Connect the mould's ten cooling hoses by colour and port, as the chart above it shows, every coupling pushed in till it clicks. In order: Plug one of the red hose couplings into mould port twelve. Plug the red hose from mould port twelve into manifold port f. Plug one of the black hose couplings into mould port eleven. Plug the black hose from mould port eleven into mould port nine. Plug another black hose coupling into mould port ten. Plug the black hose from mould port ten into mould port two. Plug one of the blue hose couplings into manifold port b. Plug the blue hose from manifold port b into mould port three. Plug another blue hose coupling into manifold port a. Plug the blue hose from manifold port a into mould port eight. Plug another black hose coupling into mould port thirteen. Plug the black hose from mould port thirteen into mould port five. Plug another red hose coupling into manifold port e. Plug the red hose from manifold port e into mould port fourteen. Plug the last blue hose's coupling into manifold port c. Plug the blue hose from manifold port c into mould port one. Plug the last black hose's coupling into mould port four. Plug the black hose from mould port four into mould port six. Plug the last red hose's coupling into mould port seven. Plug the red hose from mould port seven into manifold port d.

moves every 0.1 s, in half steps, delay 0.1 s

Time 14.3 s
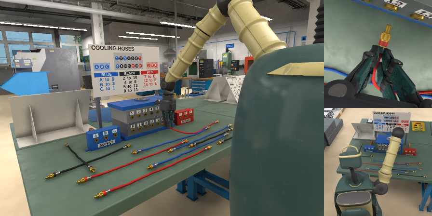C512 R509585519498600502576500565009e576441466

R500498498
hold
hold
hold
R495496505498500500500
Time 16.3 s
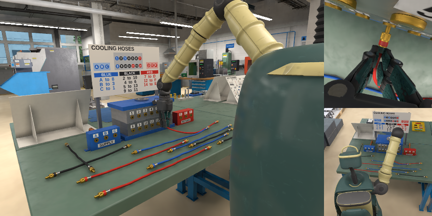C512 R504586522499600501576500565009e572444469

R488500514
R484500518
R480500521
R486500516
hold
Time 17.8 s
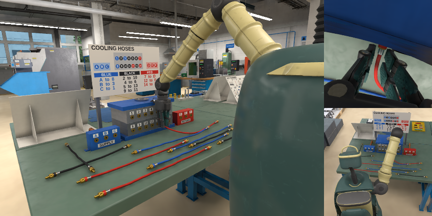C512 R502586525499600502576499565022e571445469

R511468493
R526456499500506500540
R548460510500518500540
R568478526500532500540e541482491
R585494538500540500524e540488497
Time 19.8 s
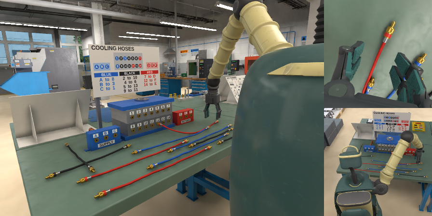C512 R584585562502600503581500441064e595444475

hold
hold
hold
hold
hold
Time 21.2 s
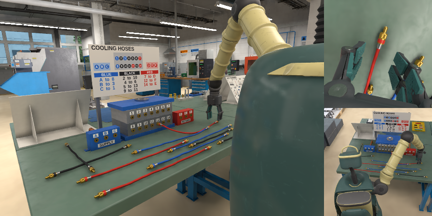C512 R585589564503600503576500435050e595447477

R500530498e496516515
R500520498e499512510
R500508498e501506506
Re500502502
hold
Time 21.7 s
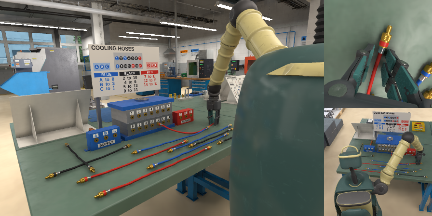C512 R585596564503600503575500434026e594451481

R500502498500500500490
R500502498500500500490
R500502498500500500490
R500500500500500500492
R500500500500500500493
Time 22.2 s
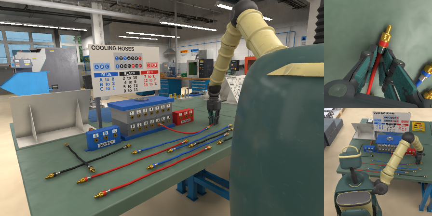C512 R585596564502600503575500434011e594451481

R500500500500500500495
R500500498500500500495
R500500498500500500495
hold
hold
R492484501500494500500
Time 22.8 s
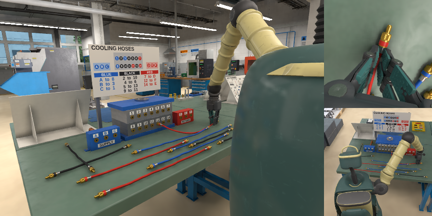C512 R585596564502600503575500434009e594451481

R484468502500484500500
R480464500500468500500
R482470498500454500500
R482476498500448500500
R478480501500448500500
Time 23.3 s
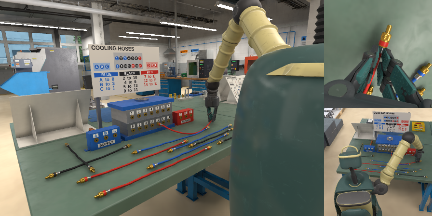C512 R582590564502600503588500452009e598448479

R474480499500448500500
R473482497500448500500
R473486495500448500500
R471488497500446502500
R471488497500446502500e541508507
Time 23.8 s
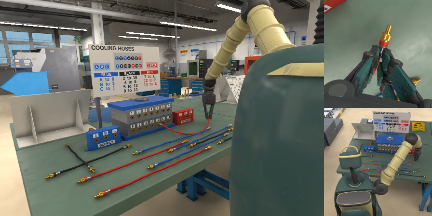C512 R575585564500600504600500500009e606447478

R473490497500448500500e537510509
R472492499500448500500e533514510
R470494502500448500500e530518512
R470498506500450500500e524522517
R471504512500456500500e517524522
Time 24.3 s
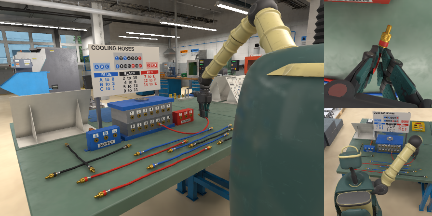C512 R568583564499600503588500548009e615451481

R474510515500474500500
R478514517
R487508512
R496502502
hold
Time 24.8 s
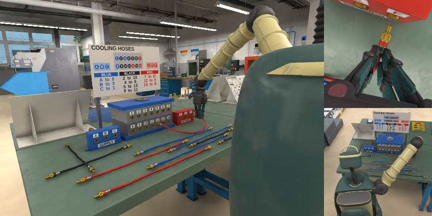C512 R562586568498600502576500565009e615456486

hold
hold
R496498502500498500500
R493496507
R491496509
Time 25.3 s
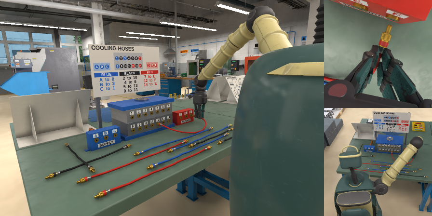C512 R561586568498600502576500565009e615456486

R491498507
R491500507
R491500511
R487498512
R486498514
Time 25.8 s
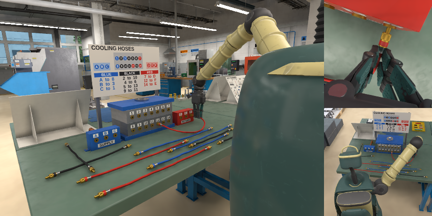C512 R559585570498600502576500565009e613458487

R484498516
R482500520502500502500
R486500516
hold
R491498505
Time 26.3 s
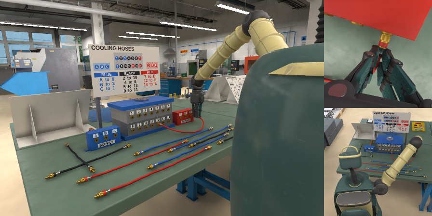C512 R558585572499600501576500565009e611460489

R496498499
R498498498
R498498498
hold
hold
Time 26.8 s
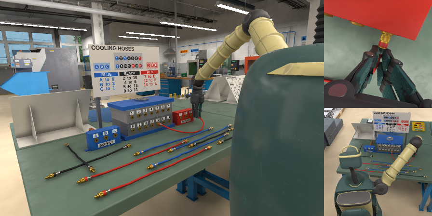C512 R558586572498600502576500565009e611458488

R500498498500500500500
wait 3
R500498498500500500514
R500498498500500500513
hold
hold
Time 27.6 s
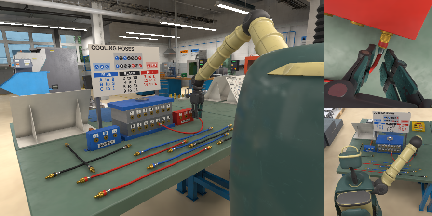C512 R558586572498600502576500565023e612458488

R500490496
R505470491502500502500
R506448485
R505432475
R492436465500498498540
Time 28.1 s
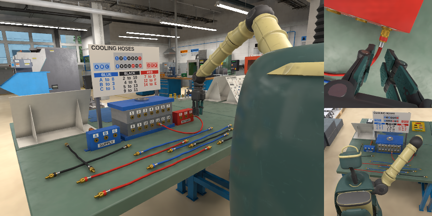C512 R559578570497600503576500565022e614455485

R466456452498500498540
R442478441498500500540e474472473
R425490435e465474476
R419492429e455474475
R416494428e448474474
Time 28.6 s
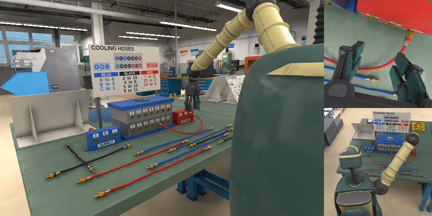C512 R544570554498600503576500565063e607444475

R416494426e446476472
R416494428e446478472
R418494427e448480472
R416494428e446482470
R416494428e446484470
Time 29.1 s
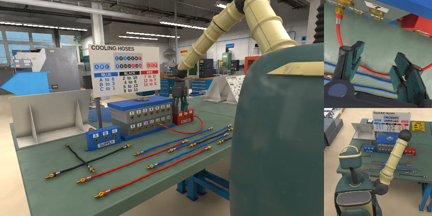C512 R522569535498600503576500565063e592438466

R416494428e446486470
R418494427e446488468
R416494428500502500500e443490467
R416496428
R416496428
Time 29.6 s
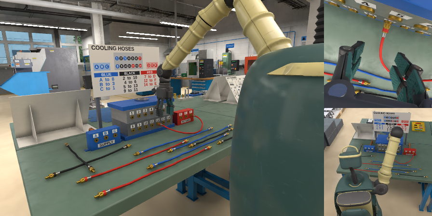C512 R502568517498600503577499564063e579435459

R416494428
R419494429
R419494429
R416494428
R416494428
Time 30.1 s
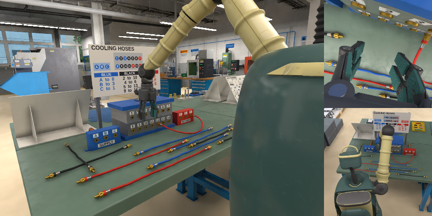C512 R478566496499600503577499564063e559433446

R417496430e450506470
R415496434
R410496441
R405496447
R398496458
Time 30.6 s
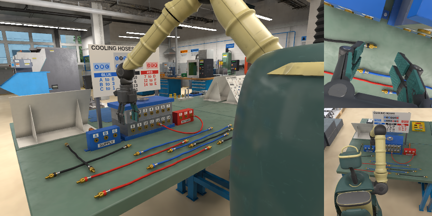C512 R457565480499600503577499564063e547435438

R396498471
R393500481
R392500491500502502500
R391500499
R392500503
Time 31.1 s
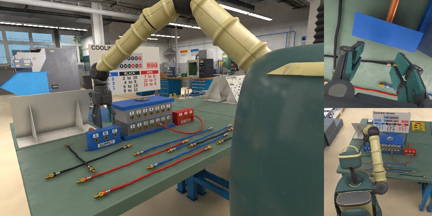C512 R428565474499600503577499564063e528446434

R394500505
R392502505
R392502505
R394512507
R403530512
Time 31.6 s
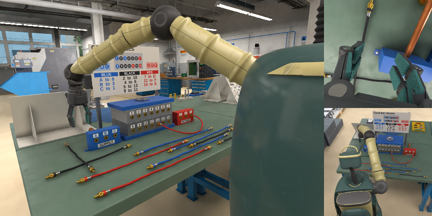C512 R396566475499600503577499564063e505472434

R419554514
R446574517
R468580516
R484566514
R491544511
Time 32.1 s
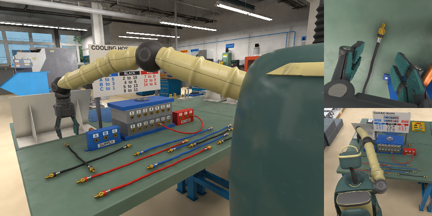C512 R383581478499600503577499564063e494494436

R497520506
hold
hold
hold
R500518496500500500463
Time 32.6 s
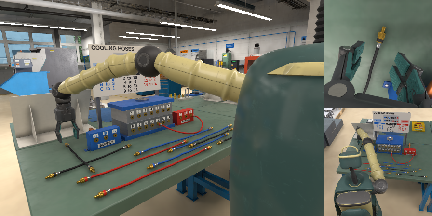C512 R382585479498600503577500564063e493498437

R499534494
R499544494
R500540496
R500532498
R500522500
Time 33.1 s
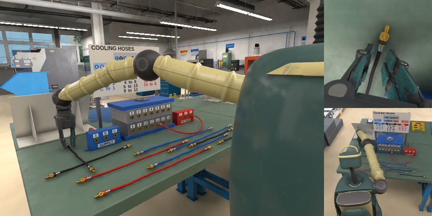C512 R382594478498600503577500564026e491502437

hold
hold
R500502498500502500474
hold
R500502500500500500500
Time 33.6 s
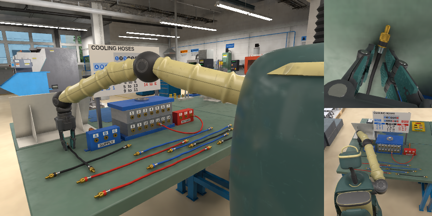C512 R382596478498600503578500563015e491503437

hold
hold
hold
R501476496
R505448493
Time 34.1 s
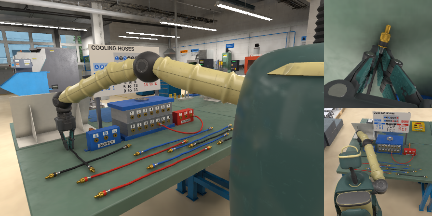C512 R382596478498600503578500563009e491503437

R513418488e524438497
R522404481
R534398478
R543402476
R562412476
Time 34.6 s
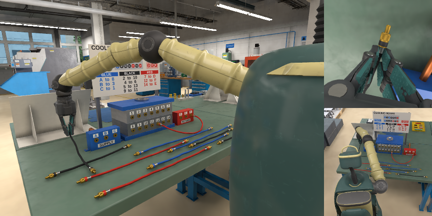C512 R389571473497600503578500563009e500480434

R580430478
R597456482498498498500
R607480487
R612496490
R614502490
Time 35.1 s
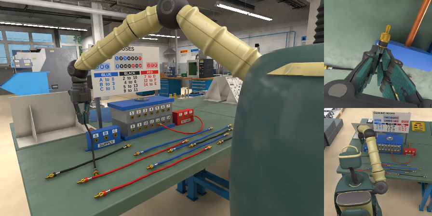C512 R414561469497600503577500564009e519453431

R614504490
R614506492
R613508500500498498500
R612512508e572456513
R607516521
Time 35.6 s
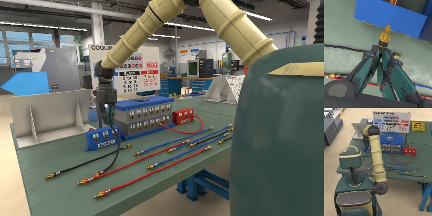C512 R444563469497600503576500565009e538437431

R605520533
R598524546
R594528557
R589530566
R583530568
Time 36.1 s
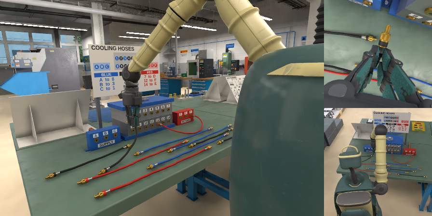C512 R468569480498600502576500564009e550433438

R581532569
R579532571
R582532573e545512555
R577532571e545514553
R563534567
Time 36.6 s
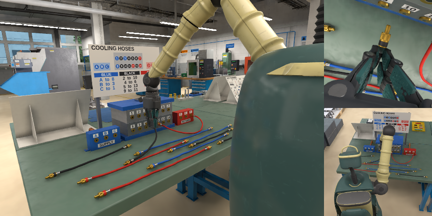C512 R492579501498600502576500565009e565436454

R544534563
R520528550
R502520534
R496510517
hold
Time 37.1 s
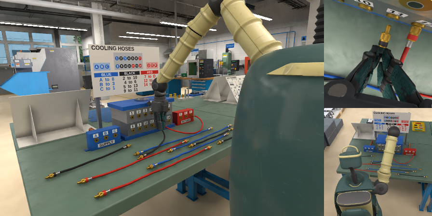C512 R497585513498600502576500565009e566441462

R500498500
R500498500
hold
hold
R498500498500498500500
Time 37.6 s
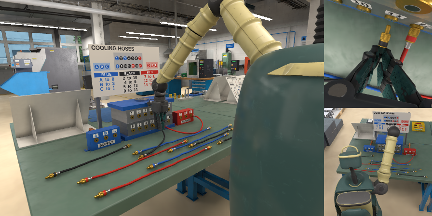C512 R497586513498600503576500564009e566441462

hold
hold
hold
hold
hold
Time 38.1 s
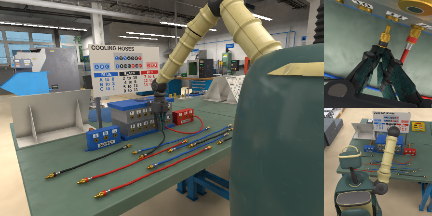C512 R497586513498600502576500565009e566442463

R496498502
R495498507
R493500509
R493500509
R491500509
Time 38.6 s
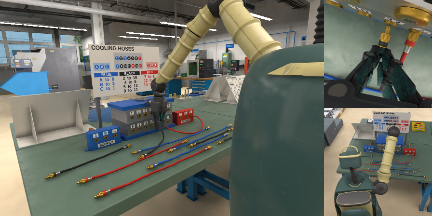C512 R496586515498600502576500565009e565443464

R489498509
R487498512500500500500
R486498516
R484500516
R480500519
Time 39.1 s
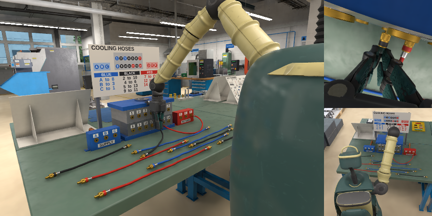C512 R494586517499600501576500565009e564444465

R484500514
R486500514
R493500505
R498500498
hold
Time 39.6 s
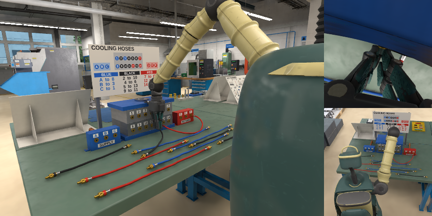C512 R493586517499600502576500565009e563444465

R498498498
R500498500
hold
R500498498500500500514
R498498498500500500512
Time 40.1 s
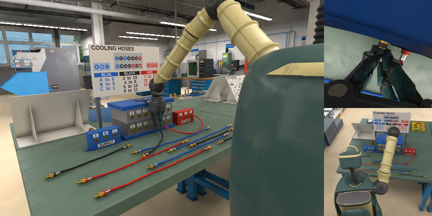C512 R493586517498600502576500565010e564444465

hold
R500500500
R502496498
R503478492
R504460483500496500500
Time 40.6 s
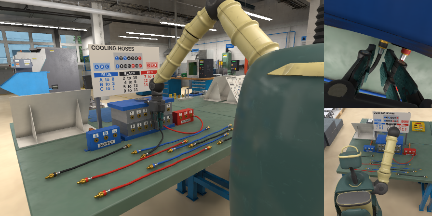C512 R493585517498600502576500565022e564444465

R500456468500480500500
R494466454500464500540
R487482447500454500540
R485494443500448500540e525496505
R485498441500448500500e523500509
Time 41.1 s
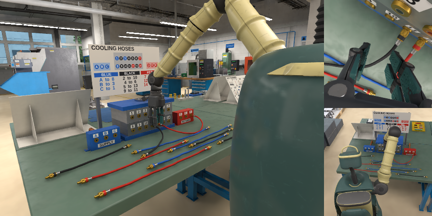C512 R492577505498600502551500586064e571439461

R485496441500448500500
R483496442500448500500
R483498442500448500500
R483500442498448500500
R485500441498448500500
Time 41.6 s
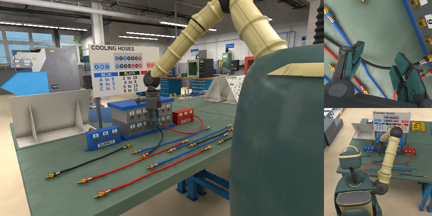C512 R488576491497600501509499600064e575438462

R483498442498448502500
R483498442500448502500
R483498442500448500500e506512517
R483498442498448500500
R485498441498448500500
